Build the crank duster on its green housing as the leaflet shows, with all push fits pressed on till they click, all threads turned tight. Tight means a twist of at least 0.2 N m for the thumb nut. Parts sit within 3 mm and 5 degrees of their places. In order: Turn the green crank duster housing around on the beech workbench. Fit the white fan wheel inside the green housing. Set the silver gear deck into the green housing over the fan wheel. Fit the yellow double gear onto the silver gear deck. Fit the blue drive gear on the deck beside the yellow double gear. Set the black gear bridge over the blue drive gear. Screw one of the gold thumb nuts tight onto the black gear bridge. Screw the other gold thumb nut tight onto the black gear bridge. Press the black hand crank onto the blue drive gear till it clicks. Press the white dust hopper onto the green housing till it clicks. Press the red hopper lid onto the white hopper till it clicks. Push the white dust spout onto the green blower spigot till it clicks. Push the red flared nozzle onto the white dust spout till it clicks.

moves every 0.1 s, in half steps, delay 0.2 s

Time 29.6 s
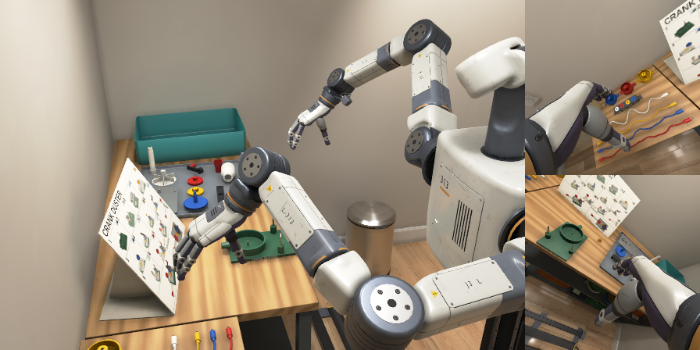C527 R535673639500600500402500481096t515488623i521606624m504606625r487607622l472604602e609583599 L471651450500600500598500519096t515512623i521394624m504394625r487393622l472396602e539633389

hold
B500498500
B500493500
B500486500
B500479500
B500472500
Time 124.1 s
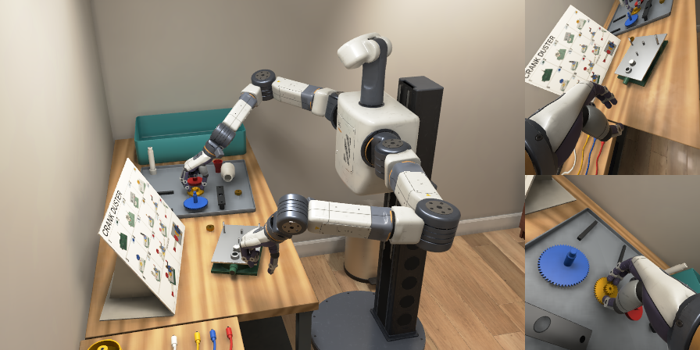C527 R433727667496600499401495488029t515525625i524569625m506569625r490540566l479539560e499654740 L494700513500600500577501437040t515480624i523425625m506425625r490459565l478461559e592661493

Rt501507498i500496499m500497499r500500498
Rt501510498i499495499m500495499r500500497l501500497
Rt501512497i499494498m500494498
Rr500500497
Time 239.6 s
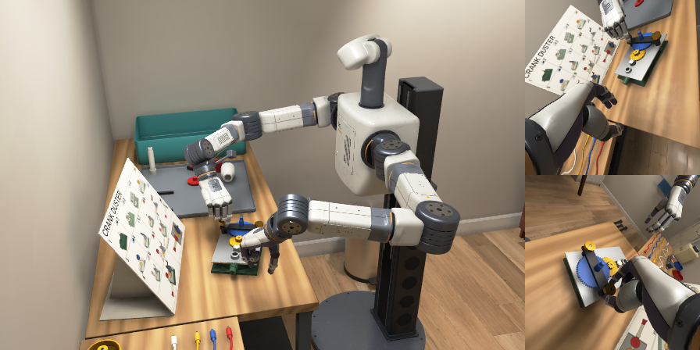C527 R465712585500600500542500409009t515529624i515564626m506543568r490540560l479540555e482670682 L494700513499600500577501437040t515480624i523425625m506425625r490459565l478461559e592662493

R500500500499584501500i502487496m500500497r500501498l500501498
R500500500499582501500
R500500500500582500500e499498501
R500500500501586499500m500501498r499501499l500501499e499524486 Le500504500
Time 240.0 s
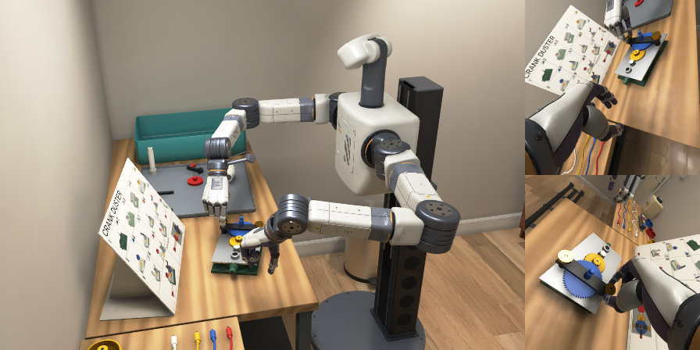C527 R465712585500600500482500402009t515529624i515564626m506543565r490541558l479540553e481660690 L495700513499600500577501437040t515480624i523425625m506425625r490459565l478461559e592662493

R500500500500594500500
R500500500500602500500
R500500500500610500500t503512497m500501500r500501499
R500500500500612500500e512492410
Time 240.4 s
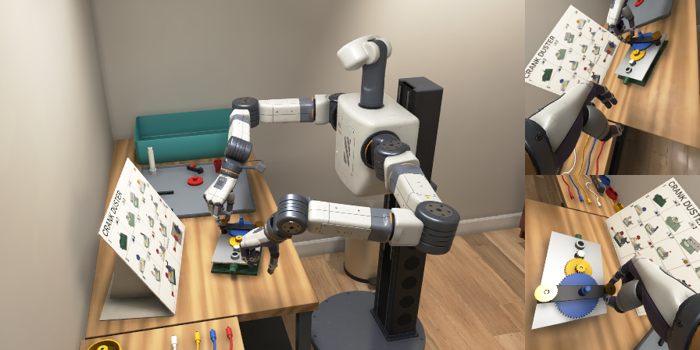C527 R465712585500600500426500433010t514529624i515564626m506544563r490542557l478541552e482662684 L494700513499600500577501437040t515480624i523425625m506425625r490459565l478461559e592663493

R500500500501610501500
R500500500503610500500
R501500499501612499500e533498397
R501500499501612499500e539486400
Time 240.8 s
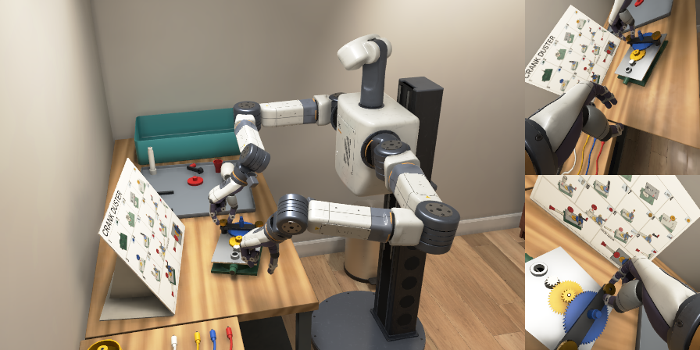C527 R465712585499600499400499508010t515529624i515564625m506545563r490543556l478542551e485663664 L494700513500600500577500437040t515480624i523425625m506425625r490459565l478461559e592662493

R501500499500598500500t501508498i501492498e539488414 Le500498500
R501500499500566500500t500501500i500499500
R500500500501530499500t501498500i500502500
R500500500501504499500t501496500i500503500e505492494
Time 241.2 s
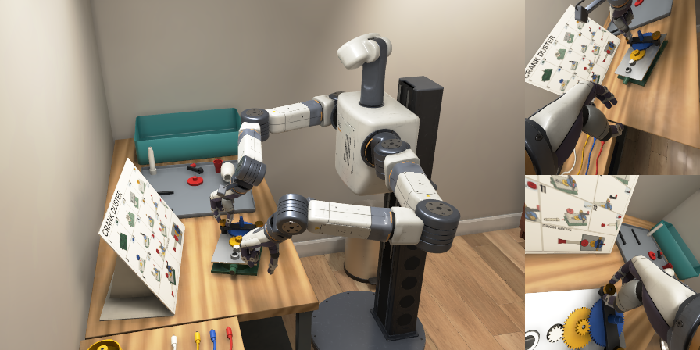C527 R465712585499600500432500573011t515529624i515564626m506545563r490543556l478542551e492661648 L495701513500600500577500437040t515480624i523425625m506425625r490459565l478461559e592662493

R501500501500486500500t501495500i500504500
R500500500500470500500t500497500
R500500500500448500500i500502500m500499504r500498502l500499502
R499500501500420500500m500498507r500498506l500499503
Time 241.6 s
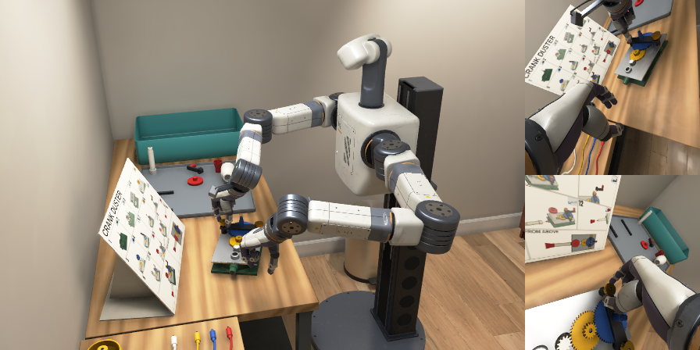C527 R465712585499600500432499573017t515524624i515568626m506545563r490543556l478542551e491660649 L495700513499600500577501437040t515480624i523425625m506425625r490459565l478461559e592662493

R499500501500398500500m500498508r500500505l500499503
R500500500499390499500m500498504r500500503l501497504e465502599
R501500501499390499500m500499503r500500502l501498503
R500500500500390500500m500500502r500500502l501499503
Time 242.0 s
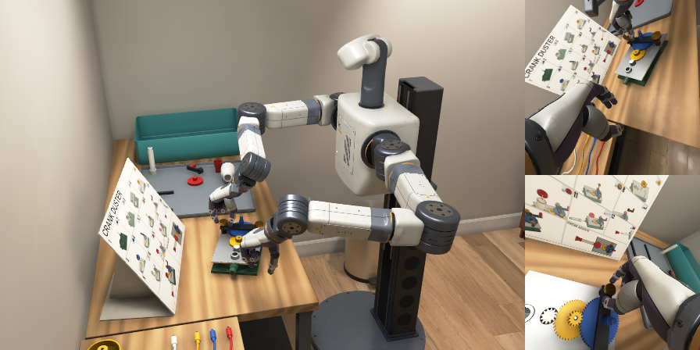C527 R465712585499600500402499520017t515524624i515570626m506543570r490541561l478540554e485658666 L494700513499600500577501437040t515480624i523425625m506425625r490459565l478461559e592662493

R500500500500390500500r500500502
R500500500499396499500m500501502r500500502l500500502
R500500500499400499500r500500502e497512562 Le500502500
R497500500499408499500
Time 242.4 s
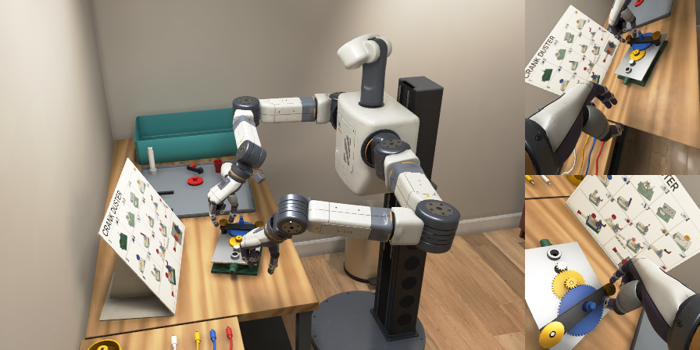C527 R465712585500600501418500442017t515523624i515570626m507542572r490541564l479539558e482661685 L494700513499600500577501437040t515480624i523425625m506425625r490459565l478461559e592662493

R497500500499416499500r500499501l500501501
R499500499499418499500r500499501
R499500499499418499500
R499500499499418499500
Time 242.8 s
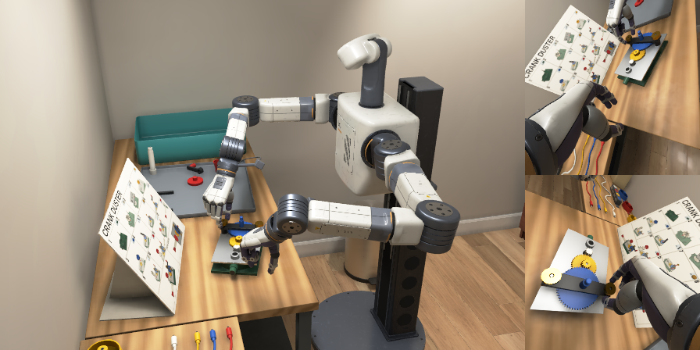C527 R465712585500600500471500404018t515523624i515570626m507543574r490540565l478539559e482664690 L495700513499600500577501437040t515480624i523425625m506425625r490459565l478461559e592662493

R499500499500412500500
R500500500500404500500
R501500499500416500500t500505500i500493500
R501500499500446500500
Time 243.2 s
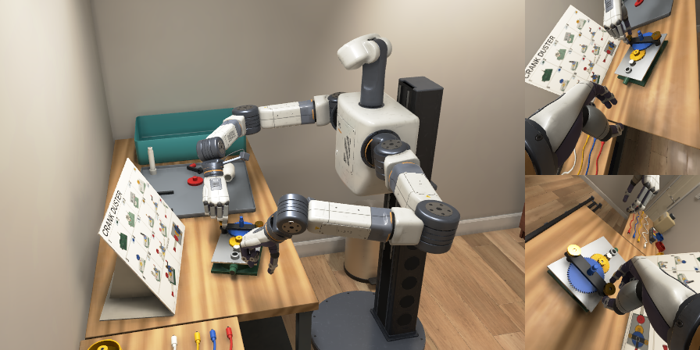C527 R465712585500600500533500406018t515523624i515570626m507543574r490540566l478539560e482671680 L494700513500600500577500437040t515480624i523425625m506425625r490459565l478461559e592662493

R500500500499476501500t500505500i500493500
R499500501499498501500t500499500i500495500e499492501
R499500501500518500500t500505499i501493498
R499500501500536500500t501510497i502489496m500500498r500500497l501500497
